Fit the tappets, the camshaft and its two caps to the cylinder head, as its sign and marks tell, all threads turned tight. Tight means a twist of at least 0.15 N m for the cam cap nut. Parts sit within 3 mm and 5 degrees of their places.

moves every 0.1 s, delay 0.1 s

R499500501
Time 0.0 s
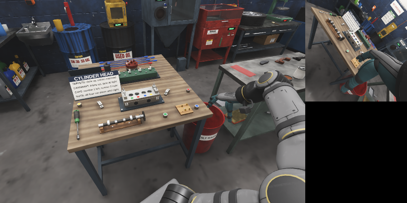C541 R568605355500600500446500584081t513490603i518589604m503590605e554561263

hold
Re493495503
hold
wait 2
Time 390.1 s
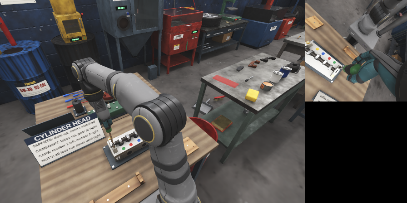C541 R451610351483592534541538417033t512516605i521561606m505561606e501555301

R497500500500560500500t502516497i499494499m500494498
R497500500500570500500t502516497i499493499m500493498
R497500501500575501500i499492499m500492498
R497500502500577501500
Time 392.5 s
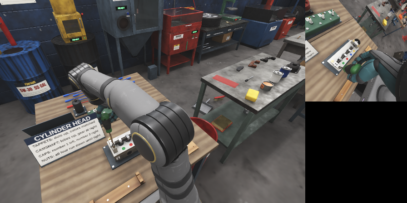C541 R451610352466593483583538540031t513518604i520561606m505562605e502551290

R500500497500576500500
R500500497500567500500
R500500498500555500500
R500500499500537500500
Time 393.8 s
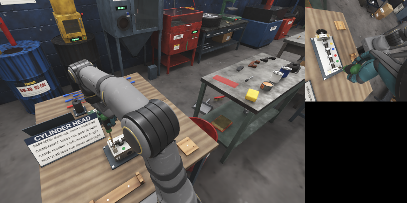C541 R457609350467593519580538453032t512517605i520561606m505562605e503552294

R501500503500454500500t500499500i500502500m500503500
R501500504500440500500t500498500i500503500m500503500
R501500504500430500500t500498500i500503500m500503500
R500500504500425500500
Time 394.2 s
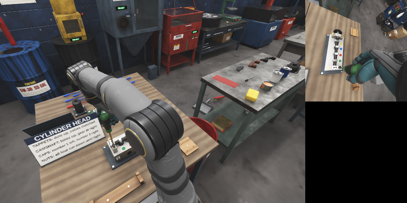C541 R451610352462592502592538495037t512515605i521564606m505565605e499553294

R499500503500423500500m500499500
R498500503500423500500m500499500
R498500503500423500500
R498500503501423500500
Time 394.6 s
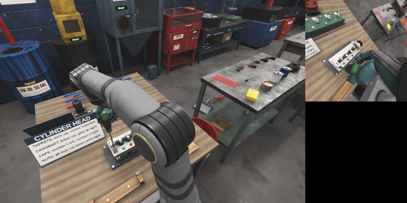C541 R457609350472592473567539563039t512514605i520565606m505565605e509550289

R498500502501422500500
R497499501501422500500
R497499501501422500500
R497499500501423500500
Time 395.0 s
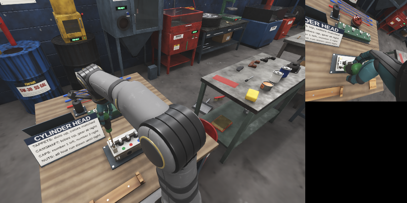C541 R457609350501592462499538592039t512514605i520565606m505565605e512548286

R498500500501423500500
R498500499500423500500
R498500499500422500500
R498500498500422500500
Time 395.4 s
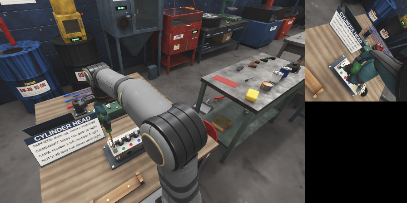C541 R457609350528592474432538563039t512514605i520565606m505565605e513548287

R499500498500422500500
R500500497500422501500
R501500498500422501500
R501500497500422501500
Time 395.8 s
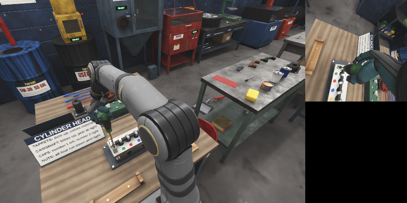C541 R457609350538592503408538493039t512514605i520565606m505565605e511550291

R502500498500422500500
R503500498500422500500
R503500499499422500500
R504500499499423500500
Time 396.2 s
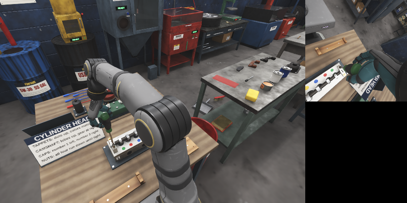C541 R451611351524592531442539428039t512514605i520565606m505565605e503553297

R504500500499423500500
R504500500500425500500
R503500501500433500500
R503500501500445500500
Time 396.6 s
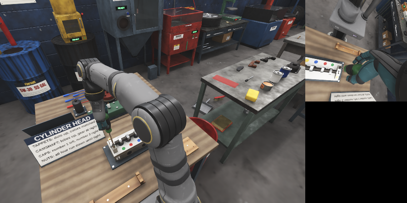C541 R451611351494592538513538408039t512514605i520566606m505565605e501555301

R502500501500463500500
hold
hold
hold
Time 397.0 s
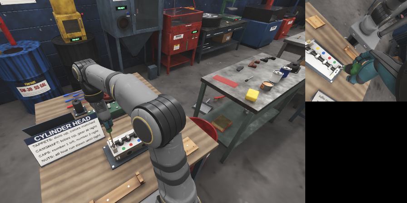C541 R451611351480592533547538421039t512514605i520566606m505565605e501555301

hold
hold
hold
R500499501500502500500t500503500i500497500m500497500
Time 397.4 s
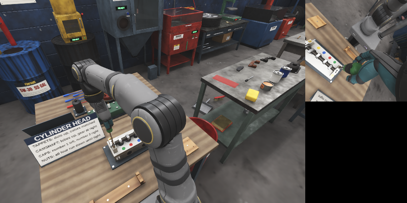C541 R451611351480592532548538421039t512514605i520566606m505565605e501555301

R500499501500506500500t500505500i500494500m500492500
R500500501499516500500t500505500m500495500
R499500500500529500500t500501500i500493500m500499500
R498500500500545500500t501506499i499496499m500496499
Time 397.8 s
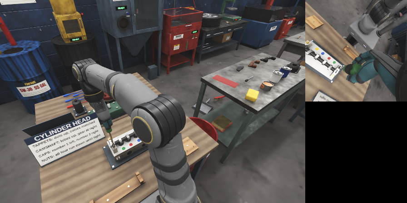C541 R457609350483593534542538417033t512516605i521561606m505562606e507553300

R497500500500558500500t502520495i498491498m500490497
R497500500500566500500t503531489i498486495m499485494
R497500501500570500500t503525493i498489497m499488496
R497499502500572500500t503525492i498488497m500486495
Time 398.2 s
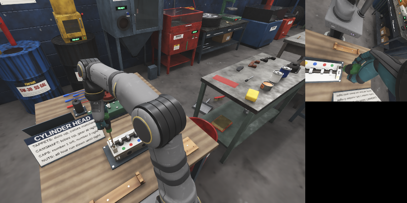C541 R457609350505593538489538408030t512518604i520560605m505561605e507553300

R497499503500573500500t503528490i498486496m500484494
R498499504500574500500t503531489i498484496m500483494
R499499504501574500500t503532488i498483495m499482493
R499499504501573500500
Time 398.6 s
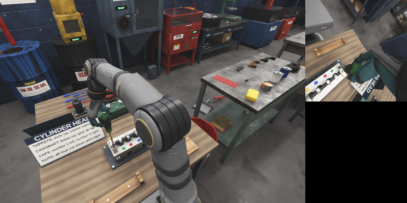C541 R451611351530593523427538443030t512519604i520560605m505562606e503553298

R500499504501573500500
R501499504501573500500
R502499505500573500500
R502499504500573500500
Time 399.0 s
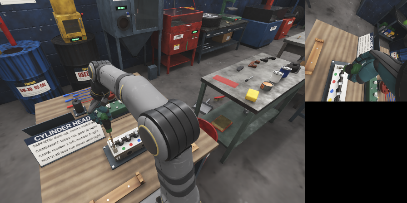C541 R451611352537593496408538510030t512519604i520560605m504562606e505551292

R503499504500573499500
R503499503500573499500
R504500503500573499500
R504500502500572499500
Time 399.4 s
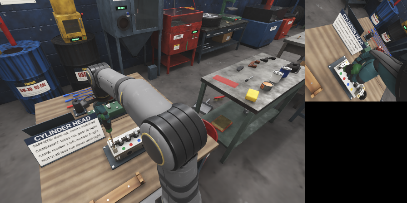C541 R451611352524593471441537571029t510519604i520560605m504562606e507550288

R504499501500569499500
R504499501499562499500t509531488m500480492
R504499501499553499500
R504500501499537499500t514531488
